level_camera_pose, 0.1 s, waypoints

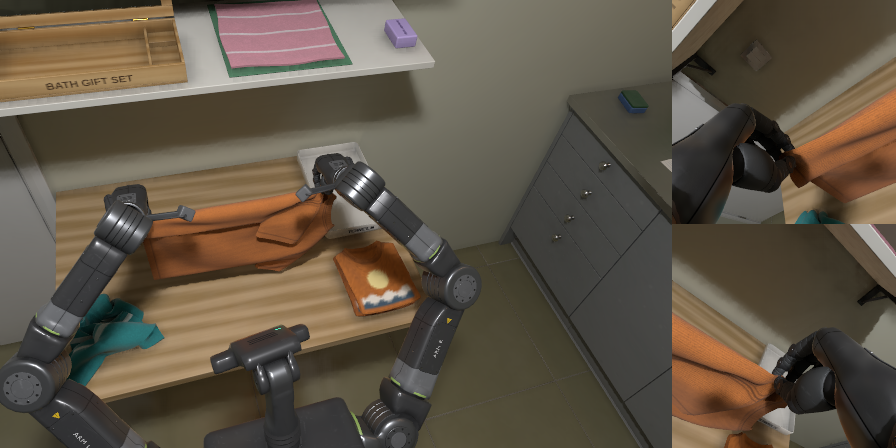R 51 874 816, -8 97 24, -30 -25 92, 0, tips 17 48 121, 23 59 125, 4 55 124, -12 53 122, -27 55 109. L -315 875 699, -8 97 24, 30 25 -92, 0, tips 17 -44 122, 22 -58 125, 4 -54 124, -12 -52 122, -28 -54 109. Base. Camera 1244, 7 77 63, 100 -9 0
R513718454492597524470475592000t500500500i500500500m500500500r500500500l500500500 L421719425492597524530525408000t500500500i500500500m500500500r500500500l500500500 B500500500

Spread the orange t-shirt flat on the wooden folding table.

R515718447492596525471474592000t502519490i497483493m500497498r500501500l500501500 L423718418492596525530526408000t502478489i498516493m500504498r500499500l500499500 B500499501
